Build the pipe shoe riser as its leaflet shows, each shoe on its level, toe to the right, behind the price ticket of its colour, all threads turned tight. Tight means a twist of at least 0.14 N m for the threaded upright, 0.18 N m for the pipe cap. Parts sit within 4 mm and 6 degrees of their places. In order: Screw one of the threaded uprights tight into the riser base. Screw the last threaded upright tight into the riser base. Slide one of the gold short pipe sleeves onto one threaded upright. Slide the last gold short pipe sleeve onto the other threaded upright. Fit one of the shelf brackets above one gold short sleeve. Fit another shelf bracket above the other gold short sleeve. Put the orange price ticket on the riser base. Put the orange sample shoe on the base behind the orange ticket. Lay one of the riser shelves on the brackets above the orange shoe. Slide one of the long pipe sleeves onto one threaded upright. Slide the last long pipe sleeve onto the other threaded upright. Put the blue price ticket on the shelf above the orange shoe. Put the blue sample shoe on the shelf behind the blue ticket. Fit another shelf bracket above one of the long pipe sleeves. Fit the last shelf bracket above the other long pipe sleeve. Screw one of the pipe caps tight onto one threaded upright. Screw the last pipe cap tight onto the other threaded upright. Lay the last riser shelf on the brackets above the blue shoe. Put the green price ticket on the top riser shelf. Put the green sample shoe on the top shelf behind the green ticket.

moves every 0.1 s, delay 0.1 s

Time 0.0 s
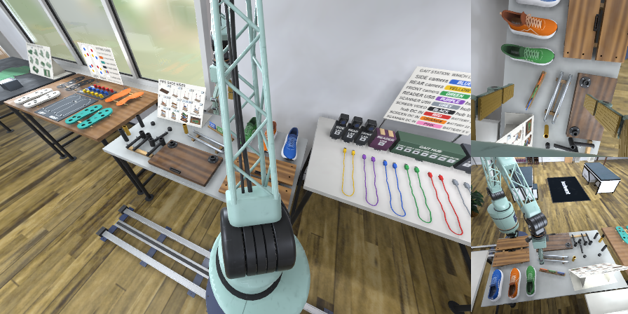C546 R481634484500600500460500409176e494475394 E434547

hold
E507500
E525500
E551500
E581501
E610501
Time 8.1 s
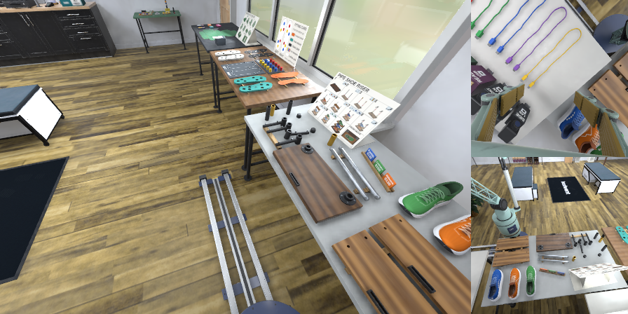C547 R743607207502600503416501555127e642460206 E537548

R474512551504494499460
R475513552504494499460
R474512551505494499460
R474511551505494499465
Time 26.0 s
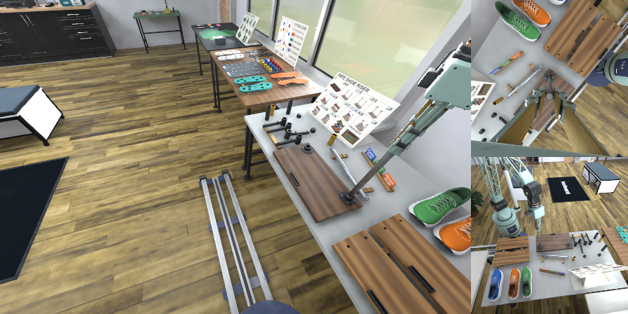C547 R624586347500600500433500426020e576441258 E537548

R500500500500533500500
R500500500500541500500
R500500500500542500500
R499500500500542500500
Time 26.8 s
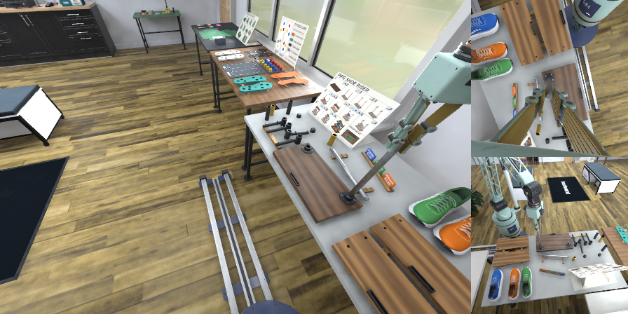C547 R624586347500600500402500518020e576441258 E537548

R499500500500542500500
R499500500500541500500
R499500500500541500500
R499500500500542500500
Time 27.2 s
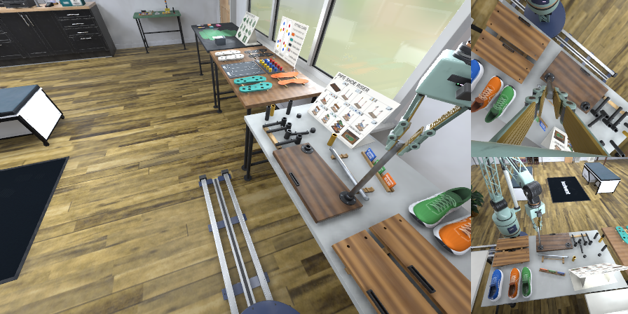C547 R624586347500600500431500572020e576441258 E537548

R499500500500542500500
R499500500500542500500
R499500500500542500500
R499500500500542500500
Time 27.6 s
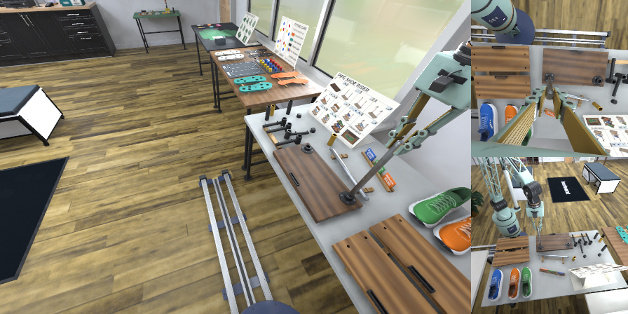C547 R624586347500600500485500599020e576441258 E537548

R499500500500542500500
R499500500500542501500
R499500500500541501500
R499500501500542500500
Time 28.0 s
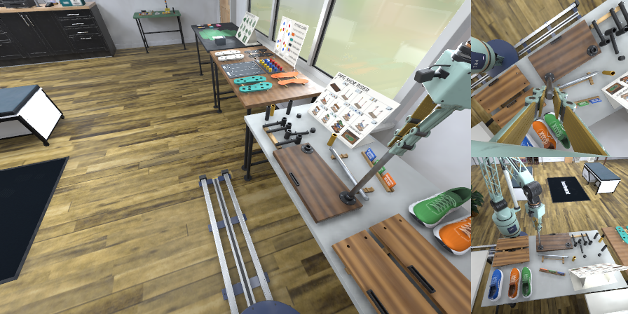C547 R624587347500600500546500589020e576441258 E537548

R499500501500542500500
R499500501500541500500
R499500500500542500500
R499500501500542500500
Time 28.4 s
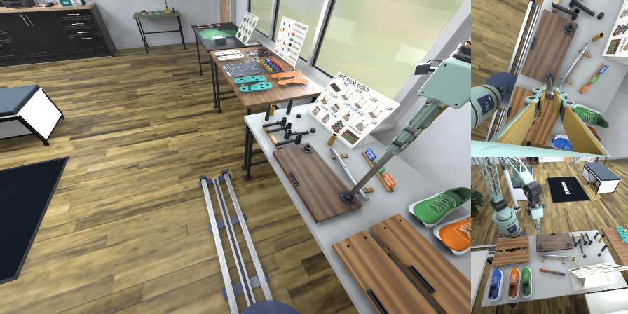C547 R624587347500600499589500546020e576441258 E537548

R499500501501542500500
R499500501501542500500
R499500501501533500500
R500500501500516500500
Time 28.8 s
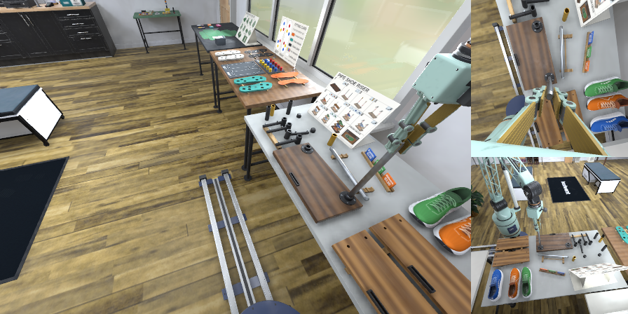C547 R624587347500600500599500486020e576441258 E537548

hold
hold
R499500501500499500511
hold
hold
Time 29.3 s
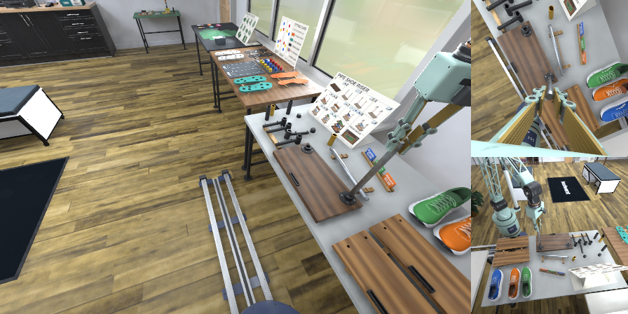C547 R624587347500600499596500472020e576441258 E537548

hold
hold
hold
R500500500500497500500
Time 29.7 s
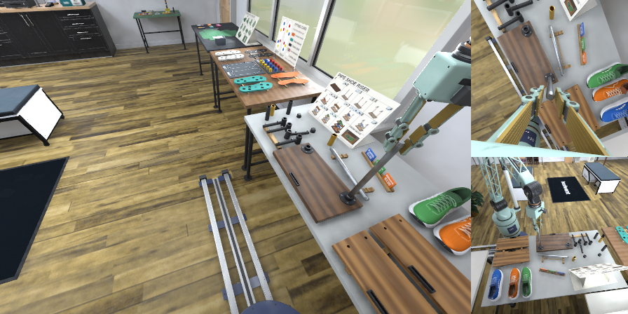C547 R624587347500600499596500472031e576441258 E537548

R500500500500483500500
R500500500500467500500
R500500500500459500500
R500500500500458500500
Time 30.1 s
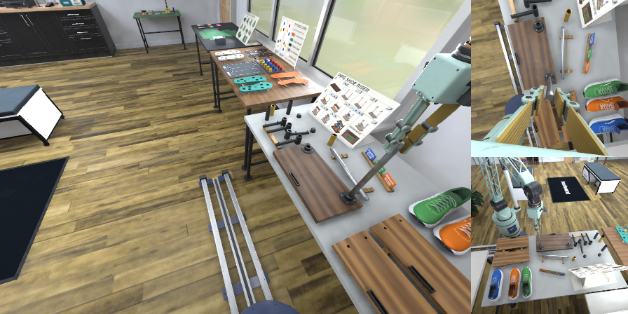C547 R624587347500600499600500504031e576441258 E537548

R500500500500457500500
R500500500500458501500
R500500500500458501500
R501500500500458500500
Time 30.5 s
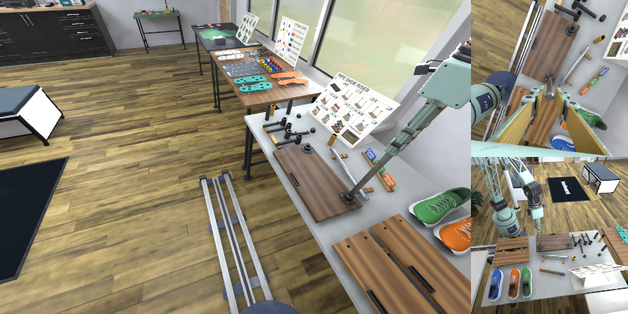C547 R624587347500600500579500562031e576441258 E537548

R500500499500458500500
R500500500500458500500
R500500500500457500500
R500500500500457500500
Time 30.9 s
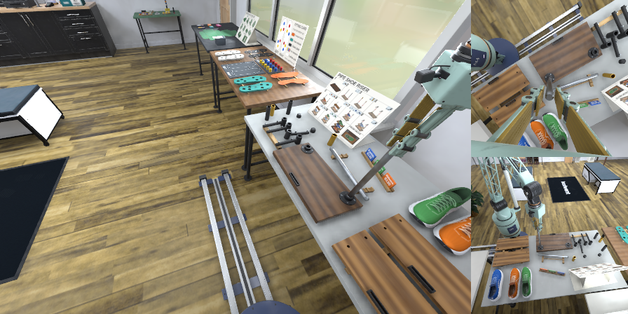C547 R624587347500600500527500596031e576441258 E537548

R500500500500458500500
R500500500500458500500
R500500500500458500500
R500500500500458500500
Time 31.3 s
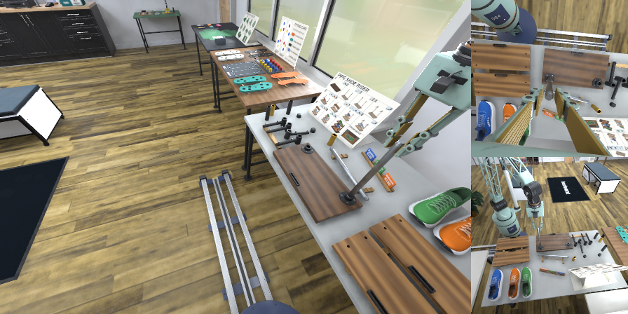C547 R624587347500600500466500594031e576441258 E537548

R500500500500458500500
R500500500500458500500
R500500500500458500500
R500500500500458500500
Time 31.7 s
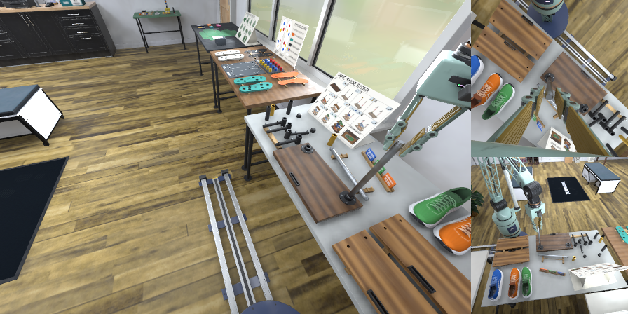C547 R624587347500600500417500556031e576441258 E537548

R500500500500458500500
R500500500500458500500
R500500500500458500500
R500500500500458500500
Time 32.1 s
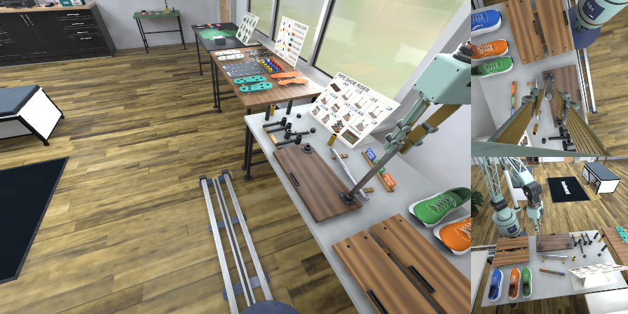C547 R624587347500600500400500497031e576441258 E537548

R500500500500458500500
R500500500500458500500
R500500500500458500500
R500500500500458500500
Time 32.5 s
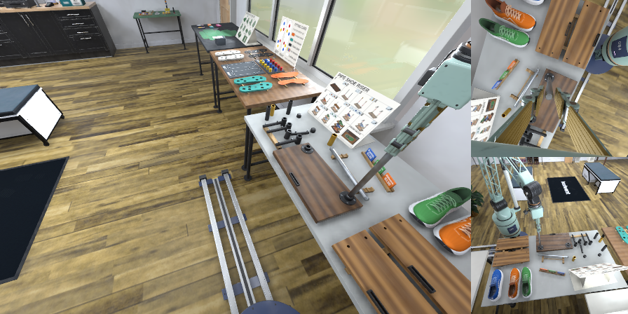C547 R624587347500600500421500439031e576441258 E537548

R500500500500458500500
R500500500500458500500
R500500500500457500500
R500500500500457500500
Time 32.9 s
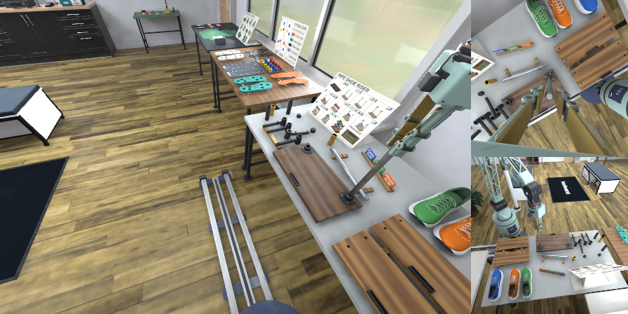C547 R624587347500600500471500404031e576441258 E537548

R500500500500458500500
R500500500500458500500
R500500500500458500500
R500500500500458500500
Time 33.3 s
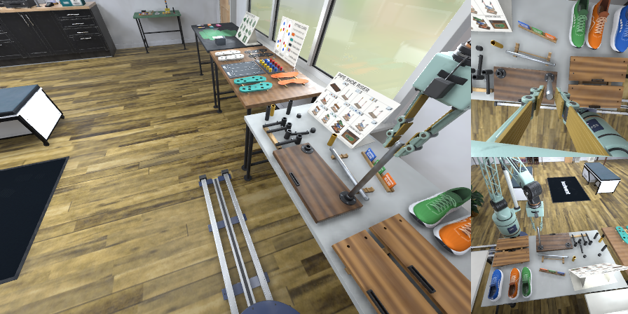C547 R624587347500600500533500406031e576441258 E537548

R500500500500458500500
R500500500500467500500
R500500500500484500500
hold
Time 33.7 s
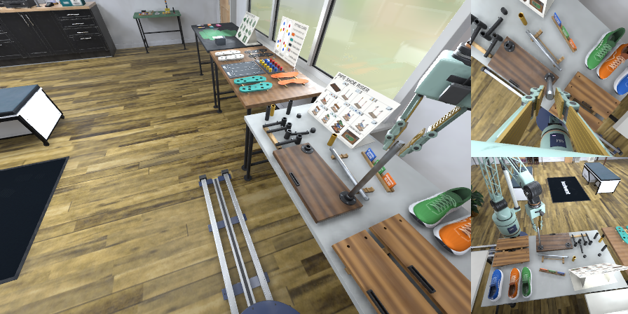C547 R624587347500600500576500435031e576441258 E537548

hold
R500500500500501500469
hold
R500500500500500500500
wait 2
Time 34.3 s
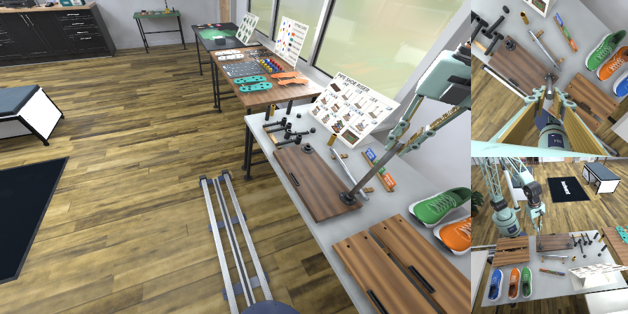C547 R624587347500600500576500436020e576441258 E537548

hold
R500499500500509500500
R500499500500526500500
R500500500500538500500
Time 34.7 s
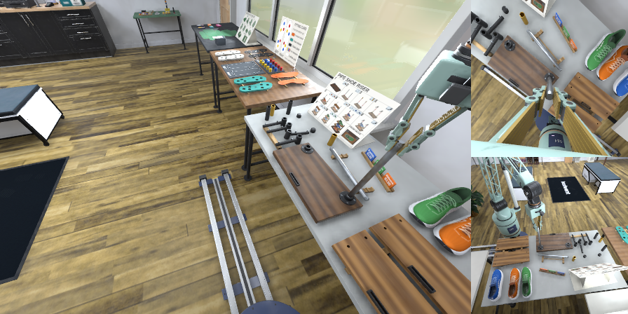C547 R624587347500600500573500432020e576441258 E537548

R499500500500542500500
R500500500500542500500
R500500500500542500500
R500500500500543500500
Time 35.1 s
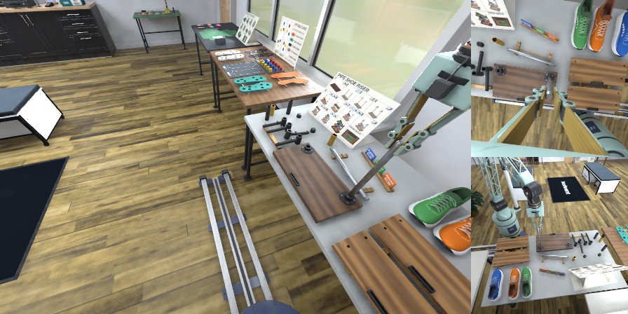C547 R624587347500600500523500403020e576441258 E537548

R499499500500543500500
R500499500500542500500
R500499500500542500500
R500499500500542500500
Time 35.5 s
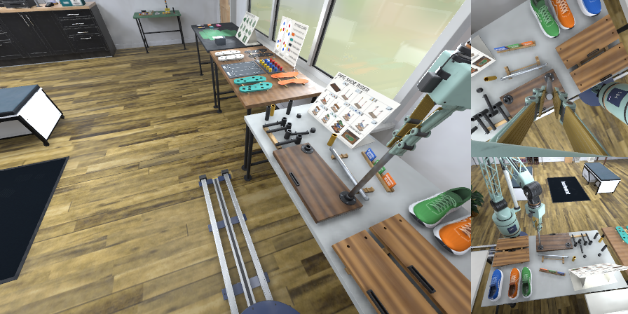C547 R624587347500600500461500408020e576441258 E537548

R499499500500542500500
R499499500500542500500
R500499500500542500500
R500499500500542500500
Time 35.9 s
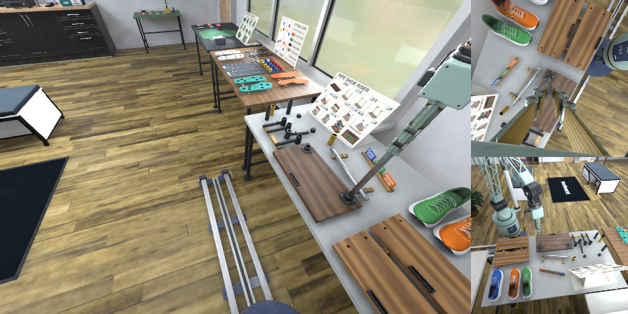C547 R624587347500600500415500448020e576441258 E537548

R499499500500542500500
R499499500500542500500
R499499500500542500500
R499499500500542500500
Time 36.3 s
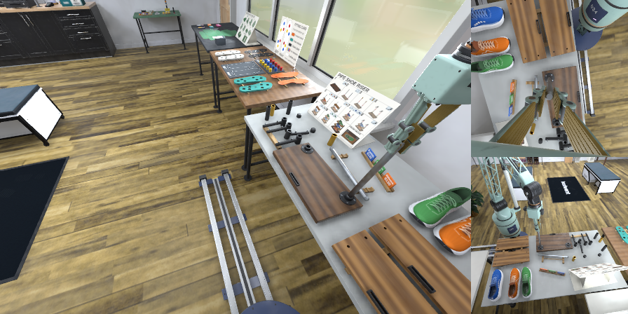C547 R624587347500600500400500507020e576441258 E537548

R499499500500542500500
R499499500500542500500
R499499500500542500500
R499499500500542500500
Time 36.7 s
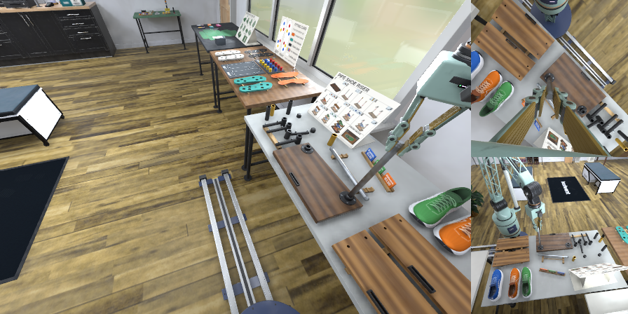C547 R624587347500600500423500564020e576441258 E537548

R499499500500542500500
R499499500500542500500
R499499500500542500500
R499499500500543500500
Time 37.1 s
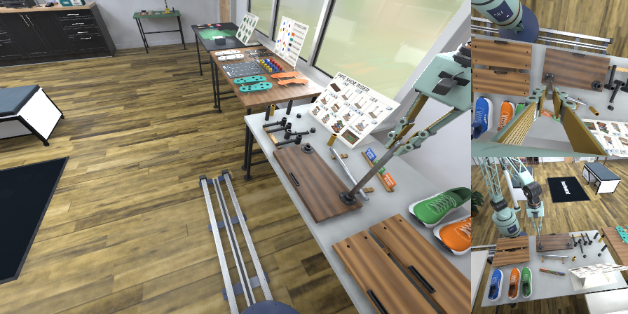C547 R624587347500600500475500597020e576441258 E537548

R499499500500543500500
R499499500500542500500
R499499500500542500500
R499499500500542500500
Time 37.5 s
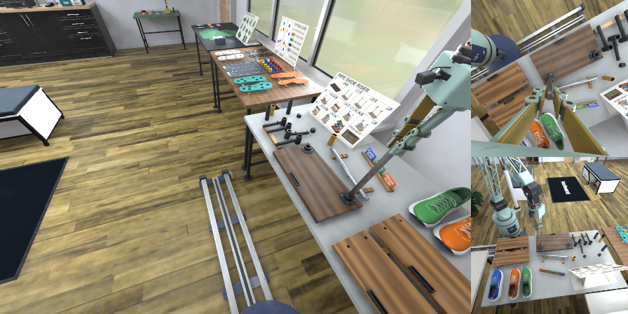C547 R624587347500600500537500593020e576441258 E537548

R499499501500542500500
R499499501500542500500
R499499500500542501500
R499499500500542501500
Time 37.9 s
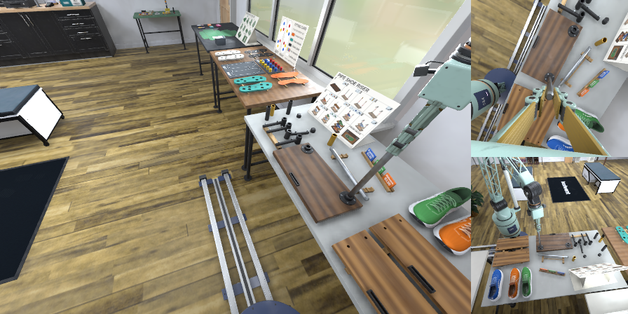C547 R624587347500600500584500554020e576441258 E537548

R499499500500542500500
R499499501500542500500
R499499501500539500500
R499499500500525500500
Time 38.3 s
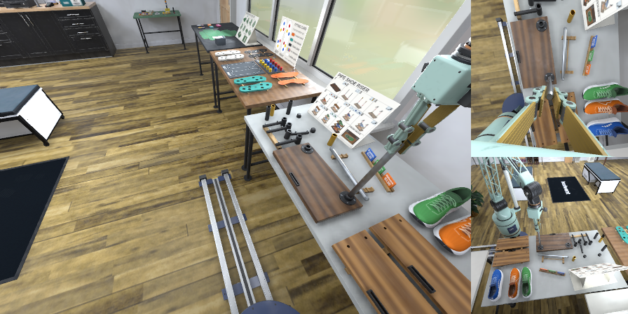C547 R624587347500600499600500494020e576441259 E537548

hold
R500499500500501500500
hold
R499499501500500500511
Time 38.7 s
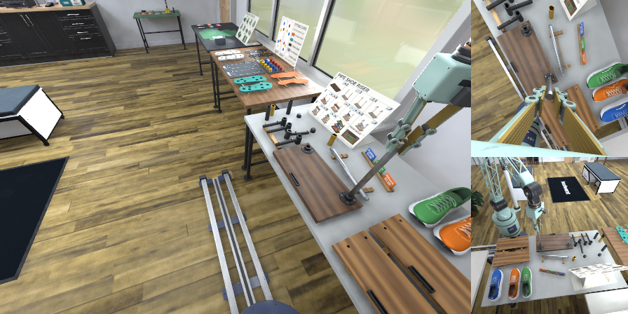C547 R624587347500600499596500472020e576441259 E537548

hold
hold
hold
R501501499500497500500
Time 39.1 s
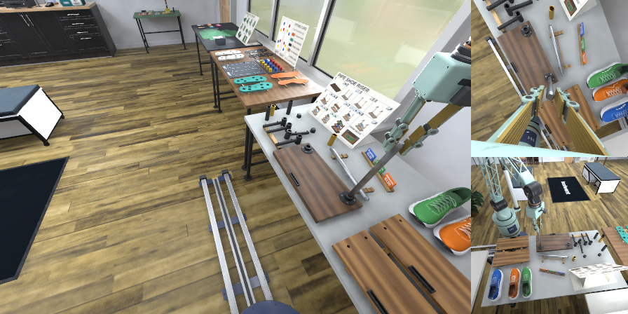C547 R623587347500600499596500472031e576441259 E537548

R500500499500482500500
R500500500500466500500
R500500500500459500500
R500500500500458500500
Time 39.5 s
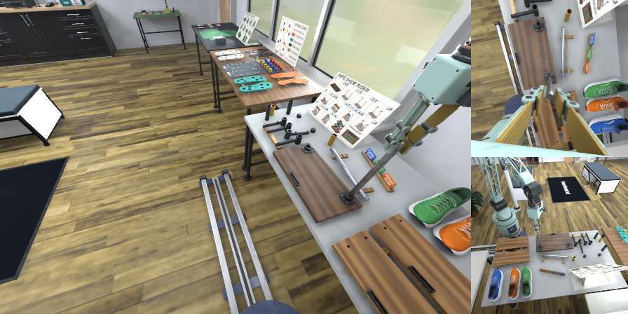C547 R624587347500600500600500504031e576441258 E537548

R500500500500457501500
R500500500500457501500
R501500500500458500500
R500500500500458500500
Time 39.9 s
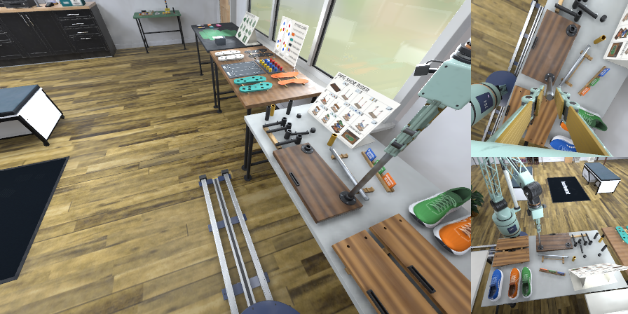C547 R624587347500600500578501562031e576441258 E537548

R500500500500458500500
R500501501500458500500
R499499500500458500500
R500500500500458500500
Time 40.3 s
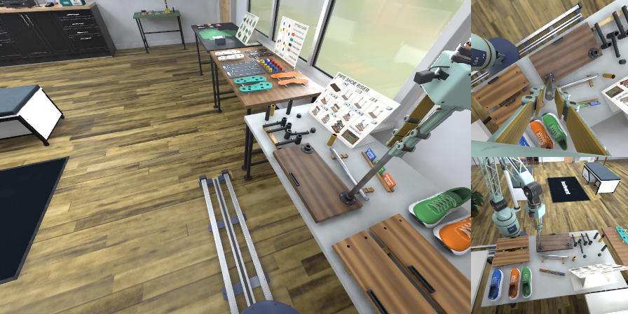C547 R624587347500600500527500596031e576441259 E537548

R500500500500458500500
R500500500500458500500
R500500500500458500500
R500500500500458500500
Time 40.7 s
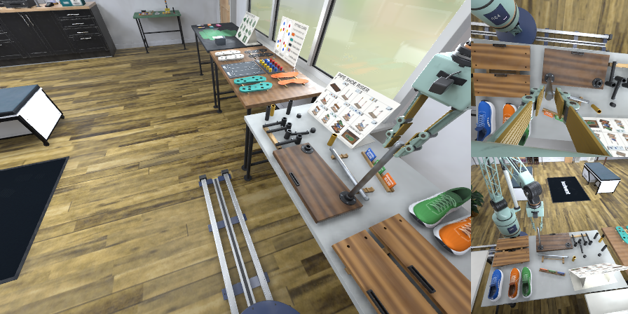C547 R624587347500600500466500594031e576441258 E537548

R500500500500457500500
R500500500500458500500
R500500500500458500500
R500500500500458500500
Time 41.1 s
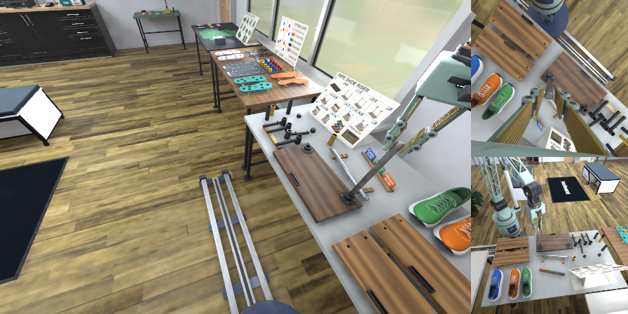C547 R624587347500600500417500556031e576441258 E537548

R500500500500458500500
R500500500500458500500
R500500500500458500500
R500500500500458500500
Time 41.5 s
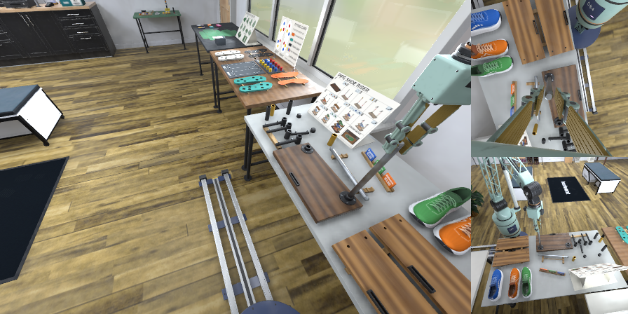C547 R623587347500600500400500497031e576441258 E537548

R500500500500458500500
R500500500500458500500
R500500500500457500500
R500500500500458500500
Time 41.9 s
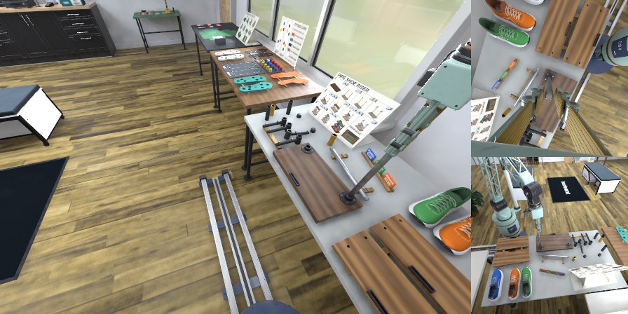C547 R624587347500600500421500439031e576441258 E537548

R500500500500458500500
R500500500500458500500
R500500500500458500500
R500500500500458500500
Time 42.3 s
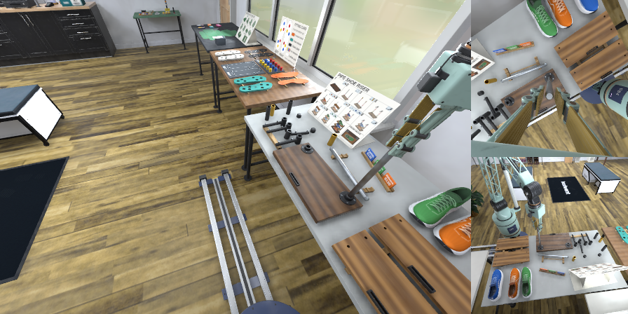C547 R624587347500600500471500404031e576441258 E537548

R500500500500458500500
R500500500500458500500
R500500500500458500500
R500500500500458500500
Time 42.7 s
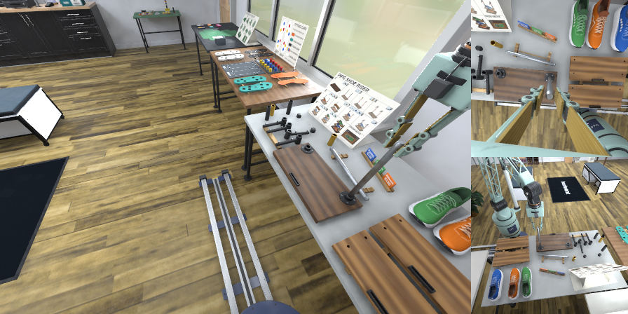C547 R624587347500600500533500406031e576441258 E537548

R500500500500458500500
R500500500500467500500
R500500500500483500500
hold
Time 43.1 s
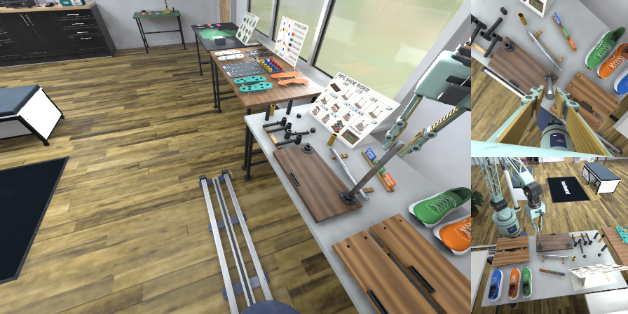C547 R624587347500600500576500435031e576441258 E537548

hold
R500500500500501500469
hold
hold
hold
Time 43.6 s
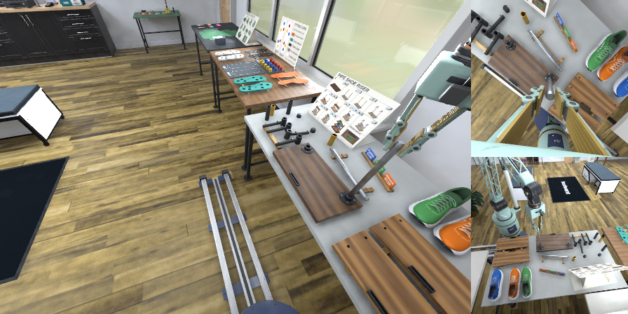C547 R624587347500600500577500436026e576441258 E537548

hold
hold
R500499500500509500500
R500499500500526500500
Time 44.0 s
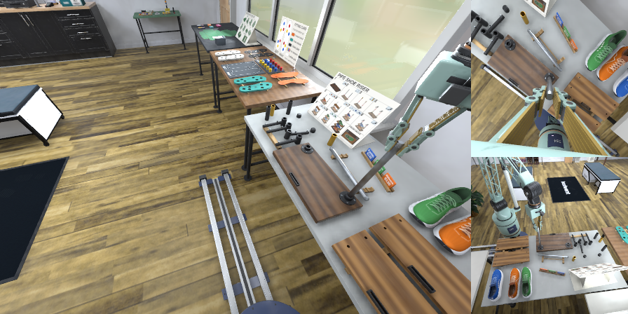C547 R624587347500600500577500436020e576441259 E537548

R500499500500538500500
R500499500500542500500
R500499500500542500500
R499499500500543500500
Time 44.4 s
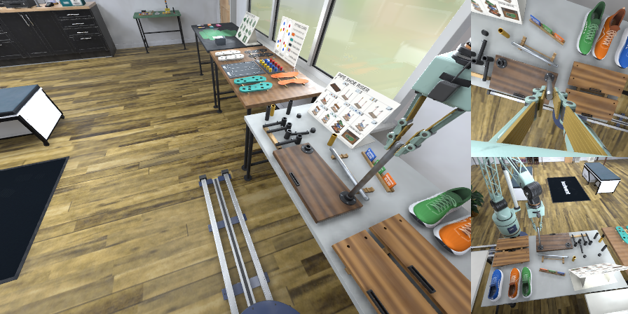C547 R624587347500600500538500408020e576441258 E537548

R499499500500542500500
R500499500500542500500
R500499500500542500500
R500499500500542500500
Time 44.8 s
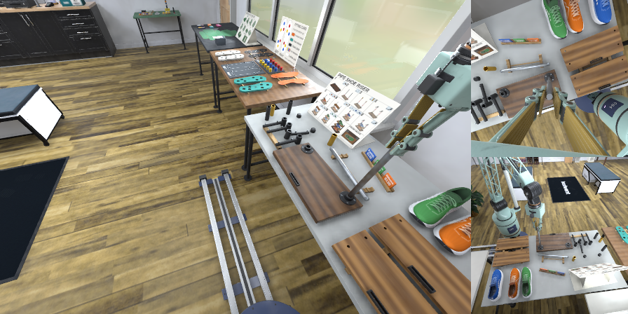C547 R624587347500600500477500403020e576441258 E537548

R500499500500542500500
R500499500500542500500
R499499500500543500500
R499499500500542500500
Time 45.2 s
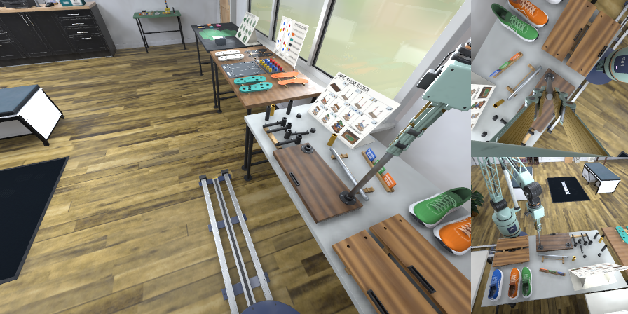C547 R624587347500600500424500435020e576441258 E537548

R500499500500542500500
R500499500500543500500
R499499500500542500500
R499499500500542500500
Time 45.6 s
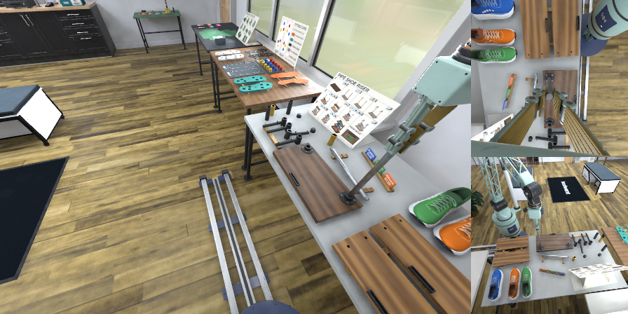C547 R624587347500600500400500492020e576441258 E537548

R499499500500542500500
R499499500500542500500
R499499500500542500500
R499499500500542500500
